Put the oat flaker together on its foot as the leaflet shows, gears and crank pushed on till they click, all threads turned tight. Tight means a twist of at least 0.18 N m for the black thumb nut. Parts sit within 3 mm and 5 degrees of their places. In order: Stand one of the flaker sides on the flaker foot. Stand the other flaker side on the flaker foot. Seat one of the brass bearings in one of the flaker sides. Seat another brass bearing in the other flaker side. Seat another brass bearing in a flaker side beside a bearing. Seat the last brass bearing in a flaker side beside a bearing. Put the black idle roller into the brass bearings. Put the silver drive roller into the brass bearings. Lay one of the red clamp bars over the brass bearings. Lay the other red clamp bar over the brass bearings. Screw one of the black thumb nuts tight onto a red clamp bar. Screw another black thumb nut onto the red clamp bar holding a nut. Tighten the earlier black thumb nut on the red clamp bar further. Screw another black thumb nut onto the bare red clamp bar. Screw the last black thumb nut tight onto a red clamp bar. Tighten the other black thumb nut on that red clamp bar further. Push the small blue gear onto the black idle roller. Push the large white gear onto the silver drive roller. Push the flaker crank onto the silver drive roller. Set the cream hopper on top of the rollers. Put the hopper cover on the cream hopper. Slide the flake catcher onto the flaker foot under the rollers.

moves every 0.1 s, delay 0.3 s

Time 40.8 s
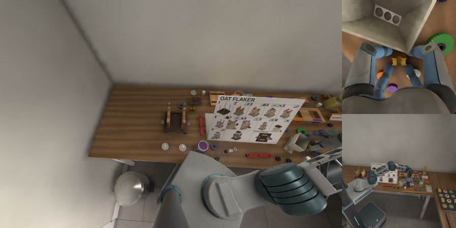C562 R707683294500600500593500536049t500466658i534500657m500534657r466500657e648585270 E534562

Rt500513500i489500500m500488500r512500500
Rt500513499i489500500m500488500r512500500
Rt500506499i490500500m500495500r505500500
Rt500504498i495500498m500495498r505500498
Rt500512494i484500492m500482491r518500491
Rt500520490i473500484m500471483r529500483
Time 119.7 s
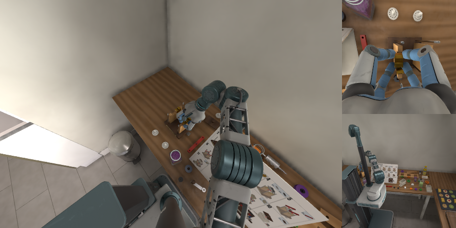C560 R520651327469595498506503600028t500476656i523500656m500523656r477500656e539581263 E641560

R498503503497500498500t499517492i472502484m496470482r531502480
R498503503493500494500t499517492i472502484m496470482r531502480
R497503503490500492500t499517492i472502484m496470482r531502480
R497502501490500492500i472502484m496470482r531502481
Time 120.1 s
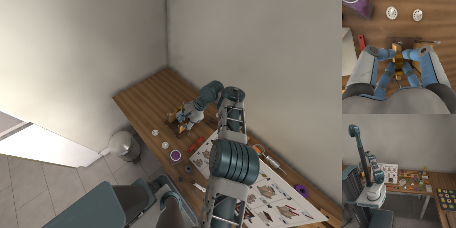C560 R519653328469595498506504600028t500476656i523500656m500523656r477500656e538583265 E641560

R498503500493500494500i472502484m496470482r531502481
Ri472502484m496470482r531502481
Ri472502484m496470482r531502481
Ri472502484m496470482r531502481
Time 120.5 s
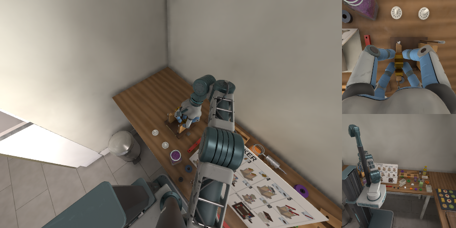C560 R519653329479597486507516598028t500476656i523500656m500523656r477500656e532581273 E641560

Rt499516493i474502485m497471483r530502482
Rt500508497i487501494m498486493r515501493
R500502499t500499500i501500500m500501500r499500500
Rt500498500i502500500m500502500r498500500
Rt500496500i504500500m500504500r496500500
Rt500496500m500504500r496500500
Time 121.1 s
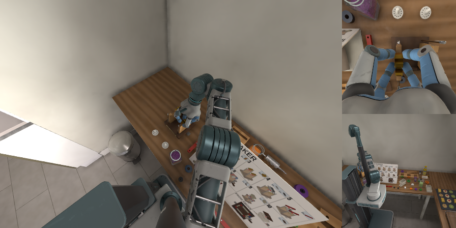C560 R519653329481597485507517598029t500476657i524500656m500524656r476500656e530581274 E641560

R499500499i503500500
hold
R500499500t500499500i503500500m500502500r498500500
Rt500498500
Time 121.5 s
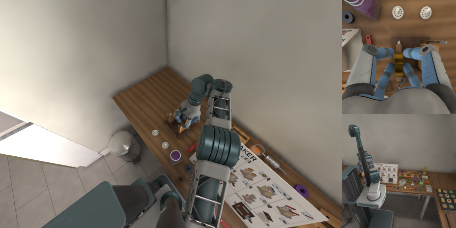C560 R519654328481597484507517598038t500471657i528500657m500528656r472500657e530581274 E641560

Ri502500501m500502501r498500501
Rt500500501r499500501
R500500500502491501500t500511501i489500501m500490501r510500501
R500500500505477503500t500511500i488500500r512500500
R500500500506468505500t500513500i487500500m500488500r513500500e500502502
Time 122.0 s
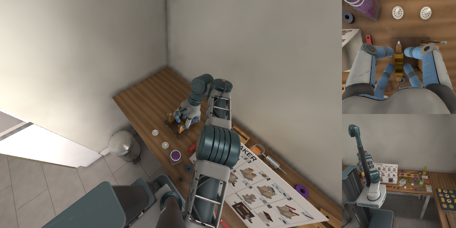C560 R519654328480597484507517598042t500469657i531500657m500530657r470500657e530581274 E641560

R500500500506466506500t500500499i500500499m500488500r499500499e499499499
R499501500505474504500t500513493i472500486m500478488r524500487
R500501500502488502500t500523484i456500470m500459471r541500472
R498501501501496501500t500530478i449500458m500448455r550500459
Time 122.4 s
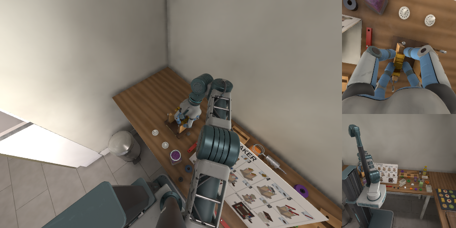C560 R519654328481597484479511597026t500479658i529500661m500524659r474500659e530582275 E641560

Rt500520486r547500462
R497504501t500516489i451500460
R496509500m500448457
R495513500i452500461
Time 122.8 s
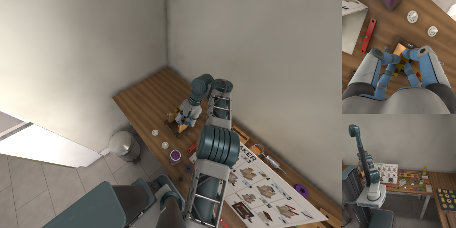C560 R519654328481597484458507591015t500492650i523500658m500526660r478500656e530582274 E641560

R494517499t500516488
R494520499r545500464
R493524498
R492527498
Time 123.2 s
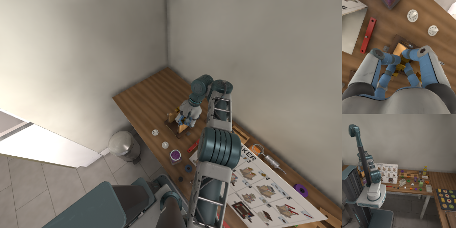C560 R519654329481597486459505591014t500493649i523500657m500526659r479500656e531584274 E641560

R492530498
R500502503499500500500
hold
hold
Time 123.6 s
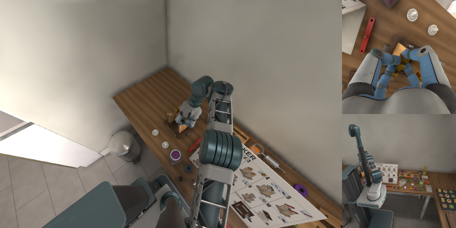C559 R519655329481597488459503591014t500494649i523500657m500526659r479500655e533585274 E641560

hold
R499502502
R500501501
R500501500
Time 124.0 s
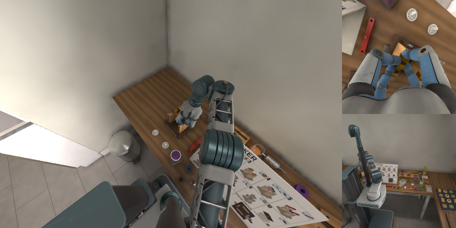C560 R519654328481597487461504592014t500494648i523500656m500527659r480500655e532584273 E641560

Rt500513491i456500467m500451463r541500469
Rt500506496i478500488m500475487r521500489
Rt500499500i501500500m500501500r499500500
Rt500497500i502500500m500502500r497500500
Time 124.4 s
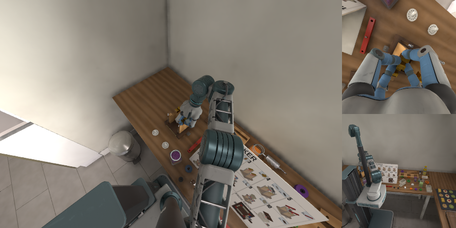C560 R519654328481597487460504592014t500494648i523500656m500527659r480500655e533584272 E641560

Rt500496500i504500500m500504500r496500500
Rr496500500
R499500501
hold
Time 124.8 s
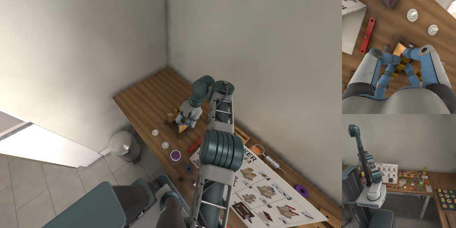C560 R519654328481597487459504591019t500492649i526500657m500530660r478500655e533584272 E641560

Ri499500500r497500501
Ri498500499r497500501
Rr497500501
Ri499500500r497500501
R499499501i499500500
R499498501
R499497501
R500495500
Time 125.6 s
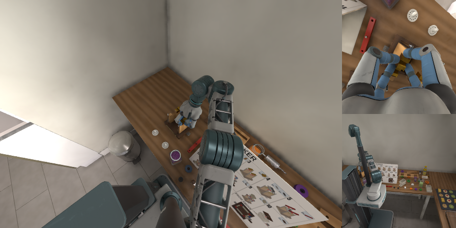C560 R519654328481597487459504591024t500489649i527500656m500532659r475500655e532584272 E641560

R500493500
R500491500
R500489500t500498501r502500500
R500491500t500492504i501500500m500499499
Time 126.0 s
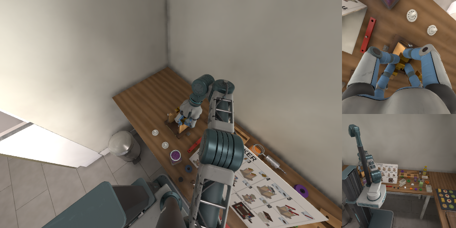C560 R519653328481597487459504591024t500489649i526500656m500532659r473500656e532582272 E641560

Rt500488506i501500501m500498499r500500501
Rt500488506i502500501m500497499
R501500499t500491504m500498499r498500501
Rt500494502
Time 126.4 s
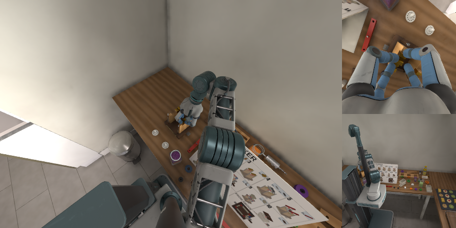C560 R519649328481597487459504591028t500485651i526500656m500531659r474500656e531578272 E641560

Rt500498502i498500500m500496499r500500501
R499499500501500499500t500509501i489500500m500487499r510500500
R498496501502500498500m500487500r511500501
R497496501505499494500t500512500i488500500m500488500r512500500
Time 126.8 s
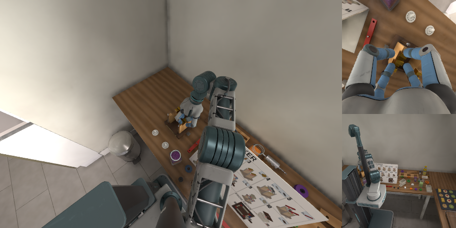C560 R519649328481597487459504591037t500473656i528500657m500529658r473500657e530578272 E641560

R495498502508498489500t500502499i497500499m500497499r503500499e501529491
R494500500508498489500t500514493i480500489m500480489r520500489
R494501501507498491500t500505497i492500496m500492496r508500496
R495501501504498494500t500515492i477500486m500477486r523500486
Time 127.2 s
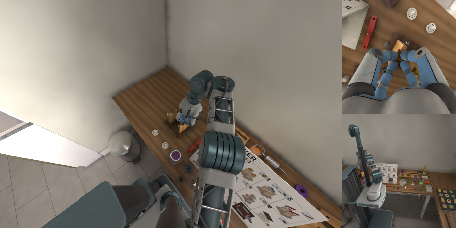C560 R519648328488599492458502591013t500484658i516500657m500516658r483500658e531580270 E641560

Rt500516491i476500484m500475484r525500484
Rt500510495i484500491m500483490r516500491
R501500500500500500500t500503499i494500497m500493496r506500497
R500500500t500494502i506500502m500505502r495500502
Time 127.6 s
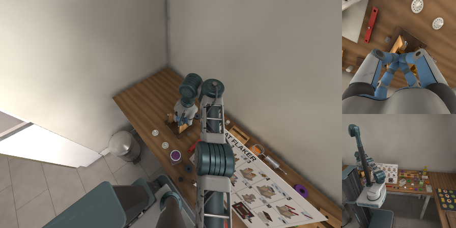C560 R517648329500600500456499590001t500490654i510500654m500510654r490500654e530592267 E641560

Rt500497502i503500501m500502501r498500501
Ri501500500
Rt500508496i488500493m500487493r512500493
Rt500520487i471500480m500470479r529500479
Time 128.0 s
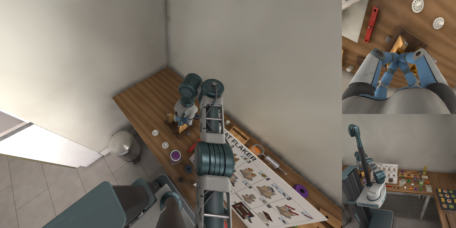C560 R517648329500600500456499590006t500487656i513500655m500512656r488500655e529592267 E641560

Rt500527479i462500467m500461465r538500466
Rt500519486i470500476m500469475r530500476
Rt500513491i478500484m500477483r522500484
Rt500507496i486500491m500485490r514500491
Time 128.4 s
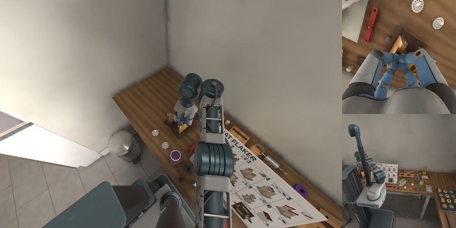C560 R517648329500600500456499590000t500490654i509500653m500509654r491500653e529592267 E641560

Rt500502499i495500496m500493495r506500496
Rt500496502i504500501m500502500r497500501
Rt500495502i505500502m500503501r496500502
hold
Rt500507496i490500494m500489494r510500494
Rt500520487i471500479m500471479r529500479
Rt500529478i460500463m500460462r540500462
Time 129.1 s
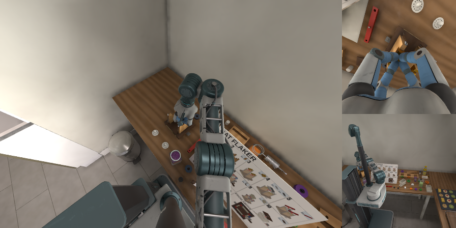C560 R517648329500600500456499590008t500486656i513500655m500513655r487500655e529592267 E641560

Rt500523484i466500471m500466469r534500470
Rt500516489i474500480m500473478r526500479
Rt500511494i481500487m500480486r519500486
Rt500505497i489500493m500488492r511500492
Rt500499500i497500498m500496497r503500497
Rt500494503i506500503m500505502r494500502
Ri506500503m500505502r494500503
R500501500i505500502
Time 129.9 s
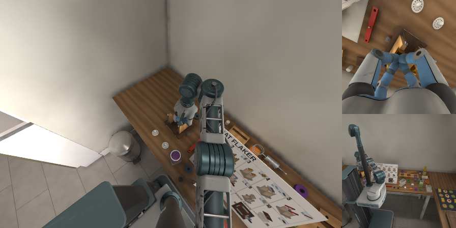C560 R517648329500600500456499590001t500490653i509500652m500510653r490500653e529592267 E641560

R500503500t500512493i483500489m500482489r518500489
R501505499500501500500t500525483i465500472m500465472r535500472
R501505498t500528479i461500464m500461464r539500464
R502503498t500519486i470500475m500469474r530500475
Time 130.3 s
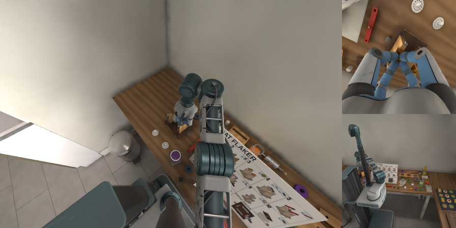C560 R517649329500600500456499590011t500484656i515500655m500514655r485500655e529592268 E641560

R502502498t500513491i478500483m500477482r523500483
R502503497t500517489i473500479m500472478r527500479
R501505498t500524483i465500468m500464467r536500468
R501507499i464500468m500463467
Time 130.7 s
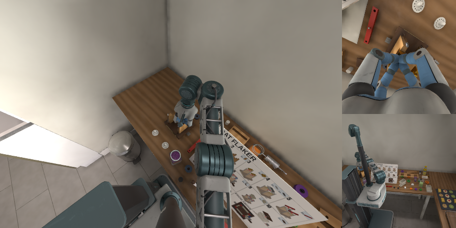C560 R518650329500600500457499590000t500491652i509500651m500509652r491500651e530594267 E641560

R500510500r536500468
R501512500t500524483i464500469
R502515501i463500469m500463468r536500469
R502518501i463500468m500462467
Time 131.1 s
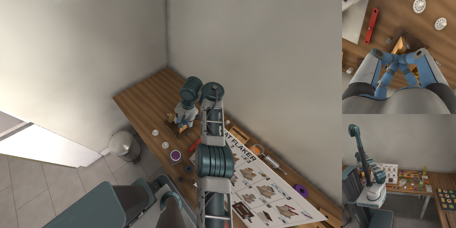C560 R518651328500600501457499590000t500491652i509500651m500509652r492500651e531595267 E641560

R502520500r537500469
R501519499t500525482r537500468
R499512500i462500467m500461466r538500467
R499512500
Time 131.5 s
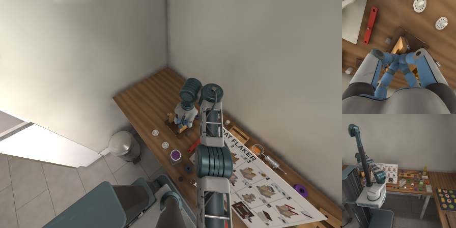C560 R518653329500600502457498590000t500491652i509500652m500509652r492500651e531598267 E641560

hold
hold
hold
R500508500t500524483i463500468m500462467r537500468
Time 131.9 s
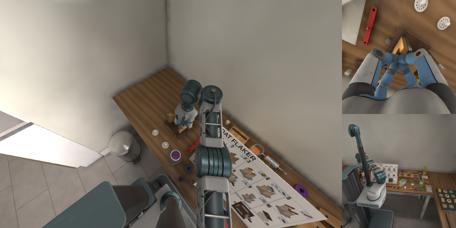C560 R518655329500600502457499590000t500491652i508500652m500509653r492500652e531600267 E641560

R500504500t500513491i476500482m500475481r525500482
R500498500t500494501i501500498m500501498r499500498
R500492500t500481504i519500504m500519504r481500504
R500481500t500481504i520500504m500520504r480500504
R500472499i517500504m500516504
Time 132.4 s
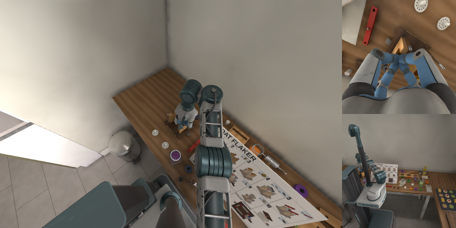C560 R518654328500600501457499590000t500491653i509500653m500509653r491500653e531599267 E641560

R499469499i508500502r492500502
R500471500
R500478500
R500486500
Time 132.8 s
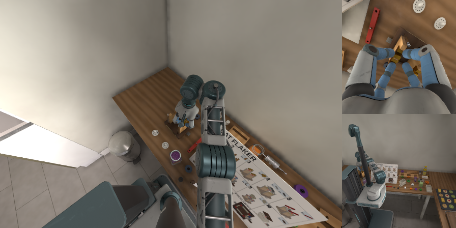C560 R518647328500600501457499590036t500472657i527500656m500527657r474500657e530591266 E641560

R499493500
hold
hold
hold
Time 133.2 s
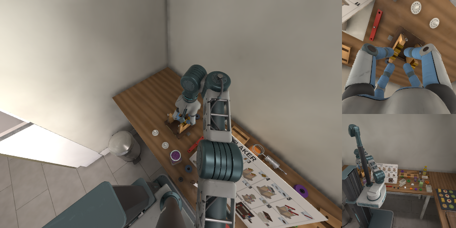C560 R518638328499600500457499590040t500470657i529500657m500529657r471500657e529582265 E641560

hold
R498498499
R494496497499500502500
R490494495499500503500
R487491494499500504500e495481489
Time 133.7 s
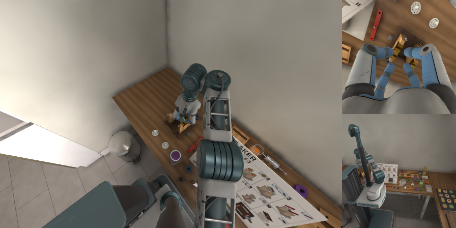C560 R518637328500600500457499590040t500470657i529500657m500529657r471500657e529581265 E641560

R485490492498500504500e493478487
R484489488498501504500e492473484
R484489487499501504500e492472480
R487490483500501504500e493470476
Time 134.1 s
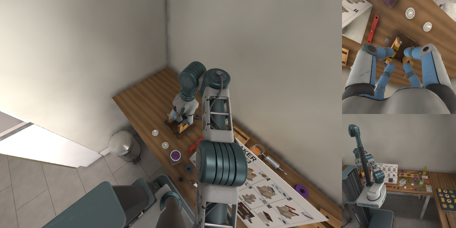C560 R514634326495600499457499590040t500470657i529500657m500529657r471500657e527576263 E641560

R489491480500501503500e492470474
R493494477e492471471
R497498474501500500500e493474469
R502500471501500499500e495477467
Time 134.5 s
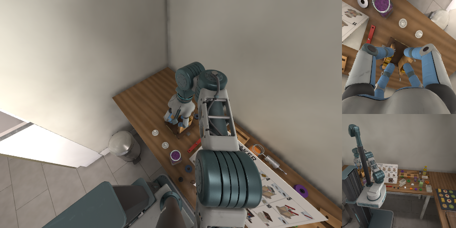C560 R507630320489599497459498591040t500470657i529500657m500529657r471500657e524564255 E641560

R507503469501500497500e495480467
R510505470501500496500e496483468
R512506470501500495500e497487471
R513506472500500494500e497490474
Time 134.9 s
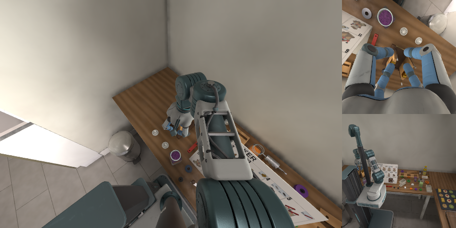C560 R507629308489599499459497591040t500470657i529500657m500529657r471500657e522553241 E641560

R512506476500499495500e498492479
R510505481500499496500
R508503487499500497500
R504501493499500498500
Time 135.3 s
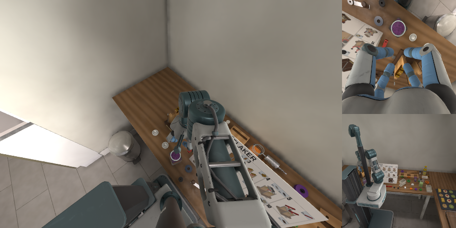C560 R512632296496600500458498591040t500470657i529500657m500529657r471500657e520547228 E641560

hold
R500500499
hold
R500500500
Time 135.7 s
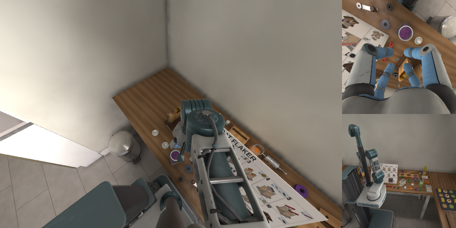C560 R515633292500600500458500591040t500470657i529500657m500529657r471500657e521546223 E641560

B501500500
B506500500
B514500500
B523500500
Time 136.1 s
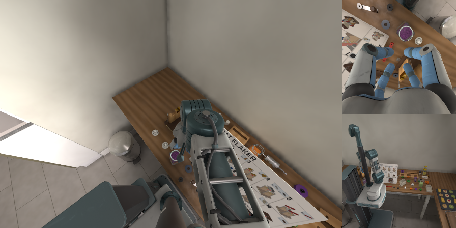C560 R515633292500600500458500591040t500470657i529500657m500529657r471500657e521546223 E641560

B531500501
B538500501
B545500502
B551500502
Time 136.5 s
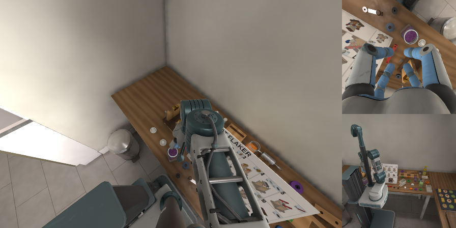C560 R515633292500600500458500591040t500470657i529500657m500529657r471500657e519546225 E641560

B556500502
B560500502
B564500503
B566500503
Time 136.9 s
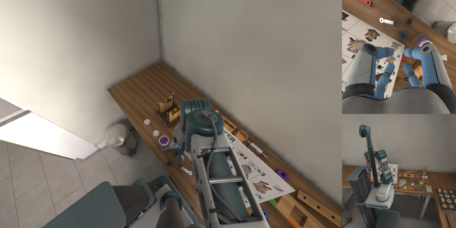C560 R515633292500600500458500591040t500470657i529500657m500529657r471500657e519546226 E641560

B567500503
B568500503
B568500503
B566500503
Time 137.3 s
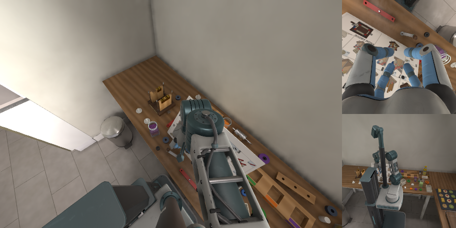C560 R515633292500600500458500591040t500470657i529500657m500529657r471500657e518546226 E641560

B563500503
B559500502
B554500502
B549500502
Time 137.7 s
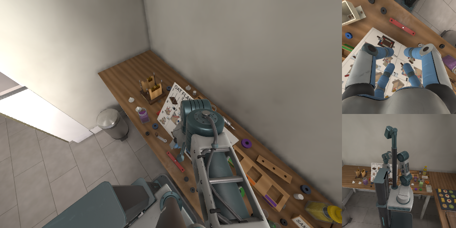C560 R515633292500600500458500591040t500470657i529500657m500529657r471500657e518546226 E641560

B543500502
B536500501
B528500501
B520500501
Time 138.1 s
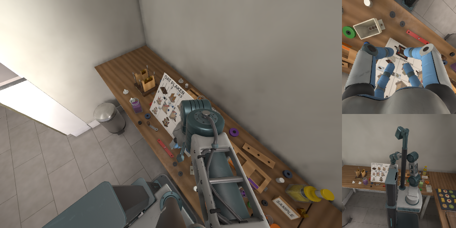C560 R515633292500600500458500591040t500470657i529500657m500529657r471500657e519546225 E641560

B512500501
hold
hold
hold
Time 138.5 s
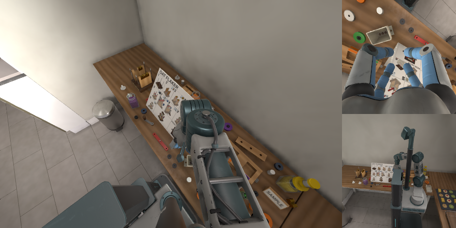C560 R515633292500600500458500591040t500470657i529500657m500529657r471500657e520546224 E641560

hold
R500499499t500499500i502500500m500502500r498500500 B500500500
R500495500t500496500i505500500m500505500r495500500
R500490500
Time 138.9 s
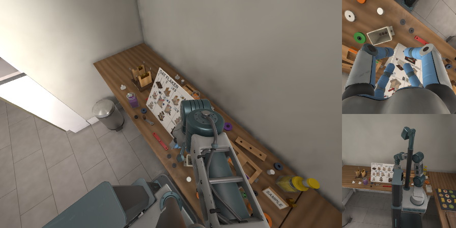C560 R515633292500600500458500591040t500470657i529500657m500529657r471500657e521546223 E641560

R504484498500501500500
R510482495500502500500
R522487490500504500500
R534495485500506500500
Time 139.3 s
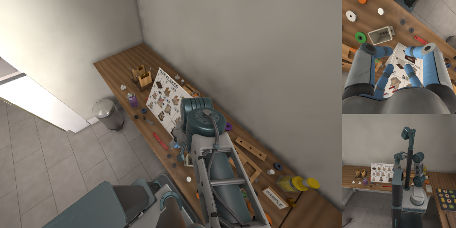C560 R515630291500600500458500591047t500467657i533500657m500533657r467500657e521545223 E641560

R545502480500508500500
R550506478500510500500
R552507477500510500500
R551507477500510500500
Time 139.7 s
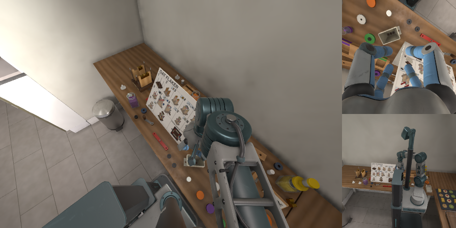C560 R526626287500600500464500593049t500466657i534500657m500534657r466500657e523545217 E641560

R551508477500510499500
R552508477500510499500
R552508477500510500500
R551507477500510500500
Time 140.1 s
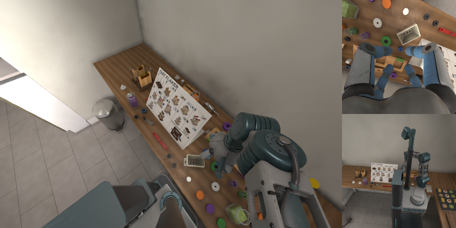C560 R548629277499600500479500598049t500466657i534500657m500534657r466500657e529545211 E641560

R551507477500510499500
R551507477500510499500
R551507477500510499500
R551508477500510499500
